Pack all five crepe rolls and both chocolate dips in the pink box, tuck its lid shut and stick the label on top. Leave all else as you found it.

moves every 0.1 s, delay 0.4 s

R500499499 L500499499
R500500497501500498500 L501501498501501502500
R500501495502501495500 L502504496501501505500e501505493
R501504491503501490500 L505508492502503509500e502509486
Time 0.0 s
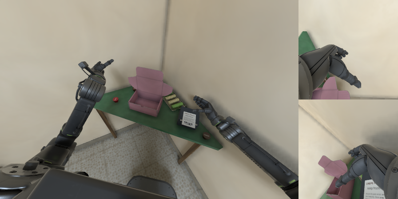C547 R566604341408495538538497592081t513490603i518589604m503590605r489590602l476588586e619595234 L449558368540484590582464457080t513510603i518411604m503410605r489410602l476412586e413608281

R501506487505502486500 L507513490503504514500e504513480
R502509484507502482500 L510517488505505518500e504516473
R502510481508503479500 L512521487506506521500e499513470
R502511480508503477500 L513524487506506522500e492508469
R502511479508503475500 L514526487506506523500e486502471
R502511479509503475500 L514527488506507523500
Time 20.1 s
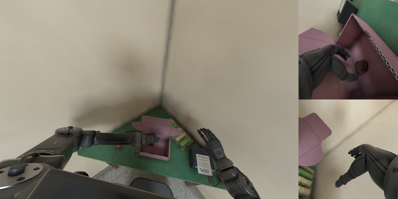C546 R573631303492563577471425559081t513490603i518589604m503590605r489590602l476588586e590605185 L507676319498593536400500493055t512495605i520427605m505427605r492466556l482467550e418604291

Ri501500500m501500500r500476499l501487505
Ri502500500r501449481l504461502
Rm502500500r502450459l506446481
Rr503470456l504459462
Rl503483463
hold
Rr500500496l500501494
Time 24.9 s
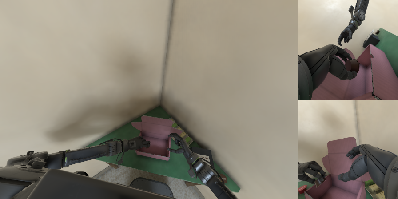C546 R530643303415540534513453587058t513504605i520575605m505574605r492534555l482533550e597613207 L497659306565568534427568505034t513487604i520439605m505440605r491466550l482466546e398603265

R481507500493495516500 L510480501501504475500
R480506500493495515500 L509481500501503477500
R479505500493495515500 L507482499501503480500
R481503500495496511500 L504486498500502484500
R483501500496497508500 L502489497500502488500
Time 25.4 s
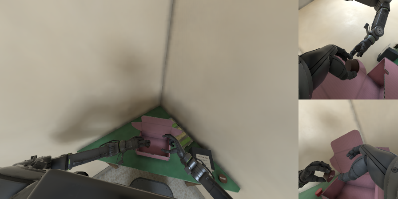C546 R522645303406524525515465592058t513504605i520575605m505574605r492534555l482533550e595617213 L499650305586541530455589509034t513487604i520439605m505440605r491466550l482466546e403608263

R489500499
hold
L500498498
R499499499
hold
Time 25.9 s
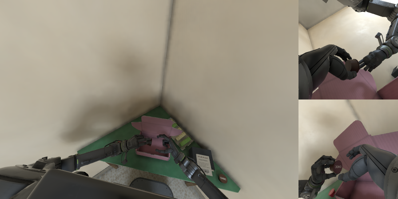C546 R515646303402511518515474595058t513504605i520575605m505574605r492534555l482533550e591620217 L501644304594521527475596511034t513487604i520439605m505440605r491466550l482466546e407612263

hold
R493499501e492504499
R485498502e487506500
R479496502e484507501
R477495502e485507503
R481495501e488505503
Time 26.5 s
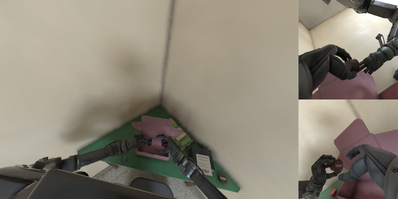C546 R514646303402510518515475596058t513504605i520575605m505574605r492534555l482533550e590620217 L501644304594521527476596511034t513487604i520439605m505440605r491466550l482466546e407612263

R485496501e491504502
R491497500e495502501
Re497502501
hold
hold
